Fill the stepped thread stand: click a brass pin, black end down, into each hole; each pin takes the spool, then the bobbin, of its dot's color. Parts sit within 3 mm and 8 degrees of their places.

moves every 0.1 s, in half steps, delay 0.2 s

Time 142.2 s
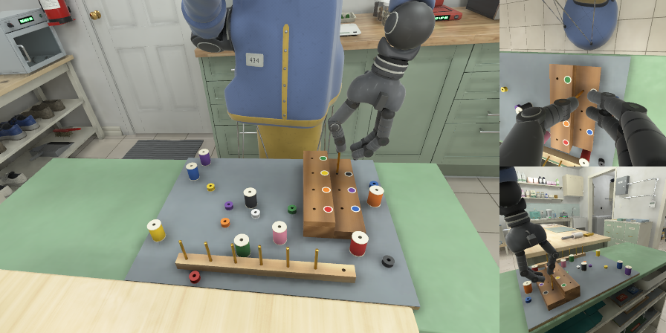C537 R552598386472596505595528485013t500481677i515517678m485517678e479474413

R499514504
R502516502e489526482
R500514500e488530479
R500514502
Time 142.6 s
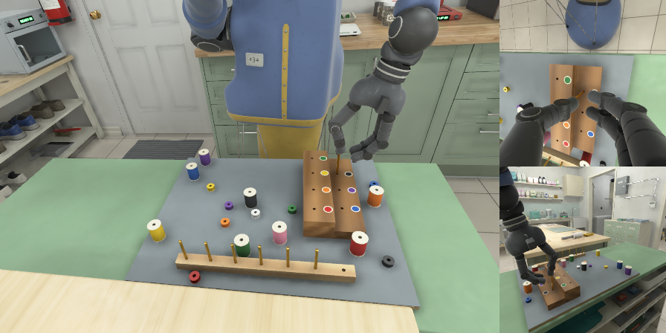C537 R551600386471596504594530485013t500481676i515517678m485517678e479477412

Rt500500501
hold
Rt500500502
hold
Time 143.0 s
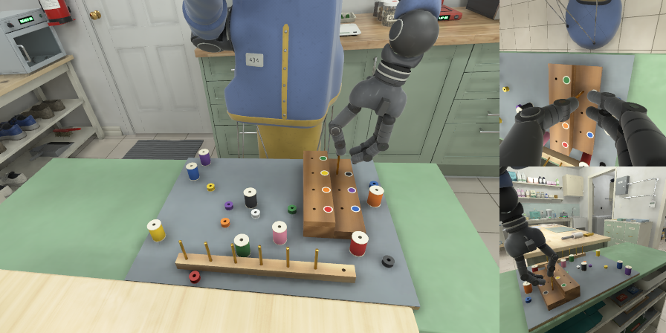C537 R551600386470595504594530485013t500482676i515517678m485517678e480478411

hold
R500510502e489502496
R500502502e491490504
R500488502e490484510
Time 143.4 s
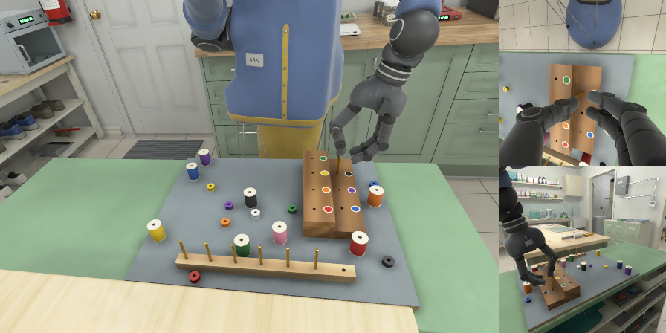C537 R552600386470595504594530485012t500482676i515517678m485517678e480477411

R499470504e487480514
R495464495499500496500e482472517
R489472482500500492500t500500499e479466522
R478486459500500490500e473466523
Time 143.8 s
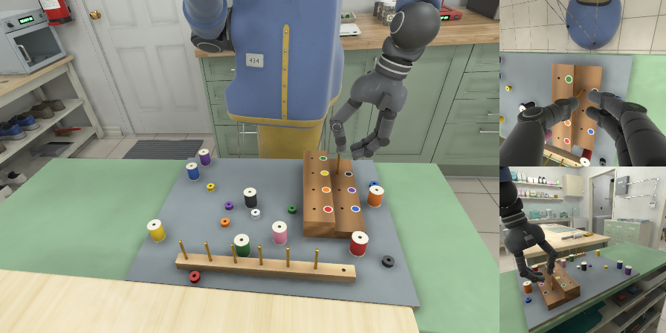C537 R551595385472596504595529485013t500482678i515517678m485517678e479472415

R466492434500500488500e458484506
R460496416501500486500e444508487
R455502407501502486500e441520480
R455504409499502485500e445524481
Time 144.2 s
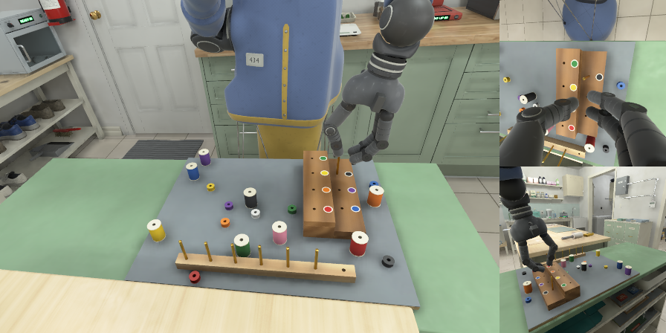C537 R544593371480598505597521485013t500482677i515517678m485517678e471468417

R457502410499500485500e447524481
R457504410499500485500e453528478
R457506410499500485500e454536475
R455508407498500487500e455546471
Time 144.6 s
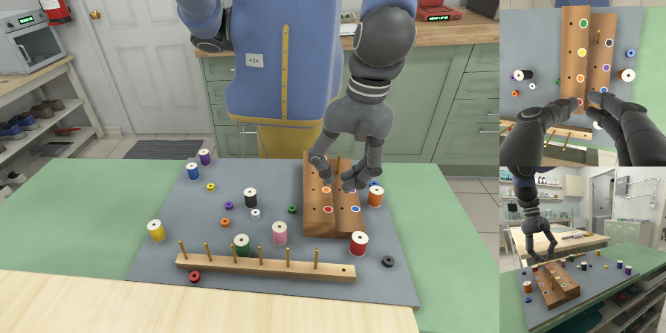C537 R534595351491599506598510485013t500482677i515517678m485517678e460473413

R455508407496500487500e463546472
R458508412496500487500e470540478
R463508421498500487500e473538480
R471512439498502487500e475536481
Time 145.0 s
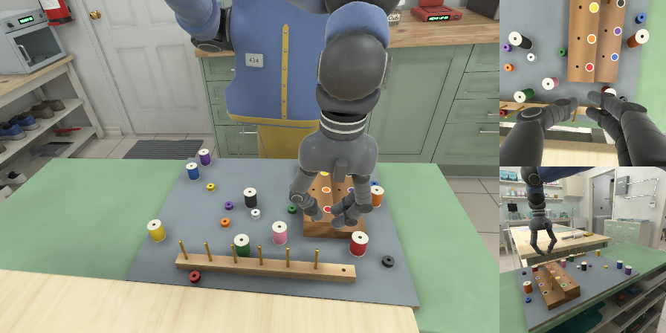C537 R524597330501600505599500485013t500482677i515517678m485517678e452482408

R482514460498502489500
R492520480497500493500
R499524496
R502524502
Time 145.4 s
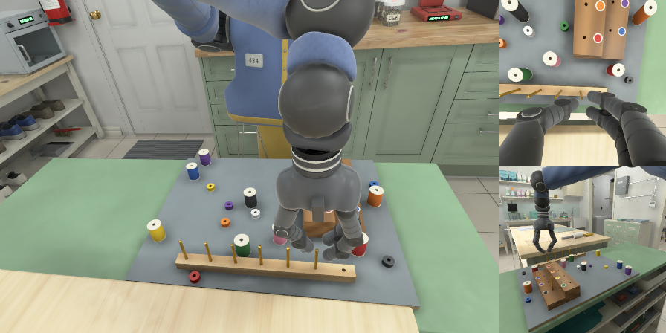C537 R519601320509599505598492484013t500482677i515517678m485517678e447488405

R502516502
R502508500
R502504500
hold
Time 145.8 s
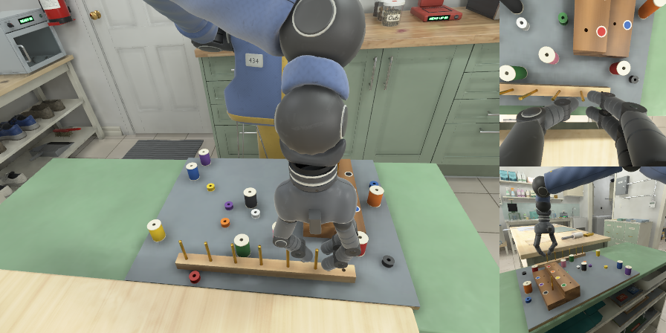C537 R519605320509599505598492484013t500482677i515517678m485517678e446491403

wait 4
Rt500505500i500496500m500496500
hold
Rt500505500i500495500m500496500
Rt500505500i500495500m500495500
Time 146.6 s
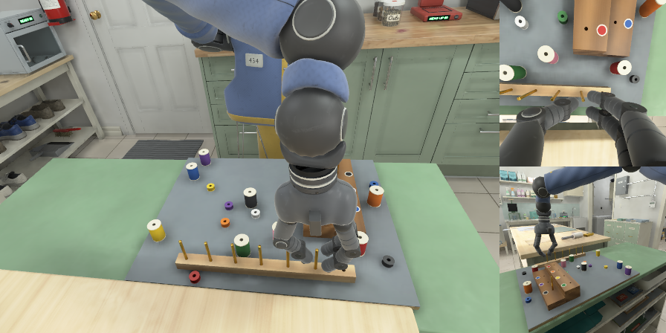C537 R519606320509599504598492484009t500484677i515516678m485515678e446491403

Rt500505500i500495500
Rt500505500i500495500m500495500
Rt500501500i500499500m500499500
Rt500503498i500498498m500499499
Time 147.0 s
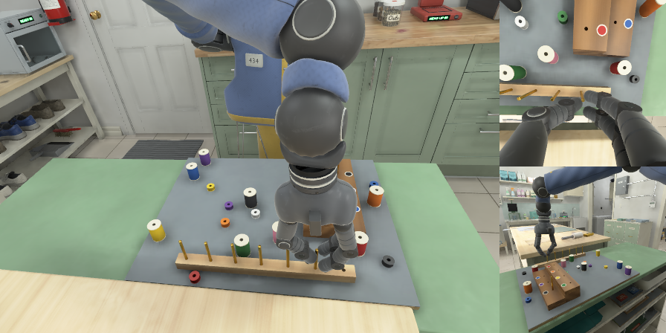C537 R519606320509599504598492484000t500489677i515511678m485510678e446491403

Rt500505497i500496497m500498498
Ri500496498
Ri500495498m500497499
Rt500503499i500496499m500499500
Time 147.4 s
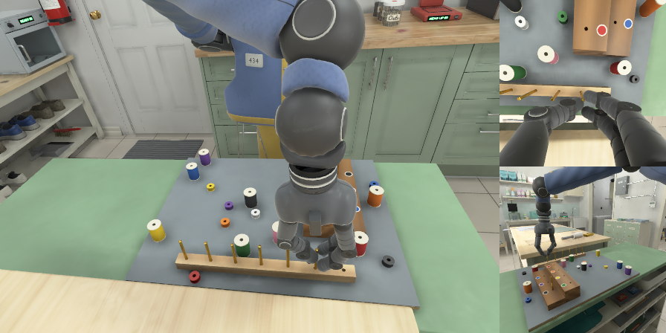C537 R519606320509599504598492484000t500491676i515510677m485508677e446491403

Rt500501500i500499500m500500501
Rt500499500i500501500m500502500
Rt500497500i500502500m500503500
Rt500496500i500504500m500505500
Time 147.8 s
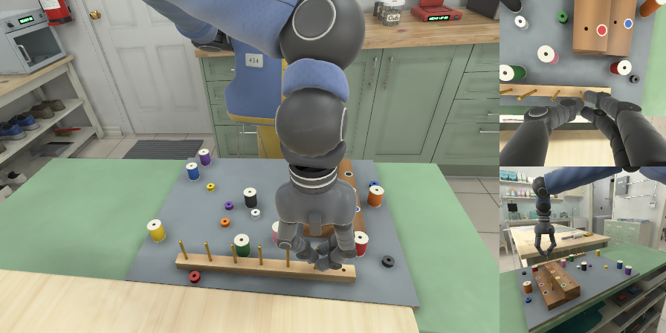C537 R519606320509599504598492484000t500491676i515510678m485507677e446491403

Rt500494500i500505500m500506501
Rt500494500i500505500m500506501
Rt500495500i500503500m500505501
hold
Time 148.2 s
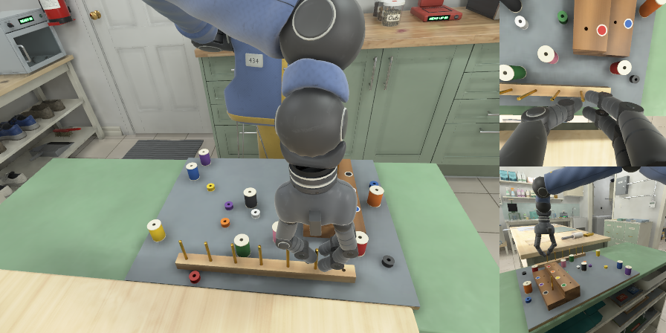C537 R519606320509599504598492484005t500486676i515515678m485512677e446491403

hold
Rm500501500
Rm500501500
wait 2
R501498504t500504500i500496500m500496500
hold
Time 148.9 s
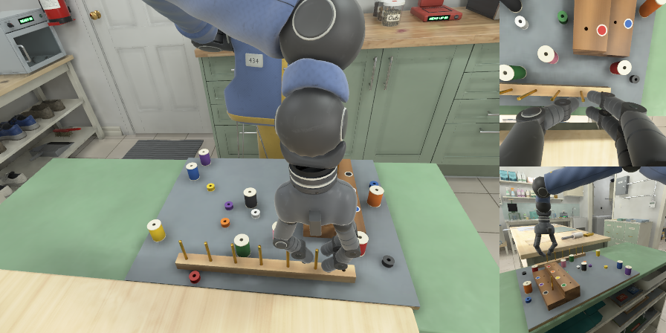C537 R519606320509599504598492484012t500482676i515517678m485517678e446491403

Ri500496500m500496500
Rt500504500i500495500m500495500
hold
R500498502t500504500i500495500m500495500
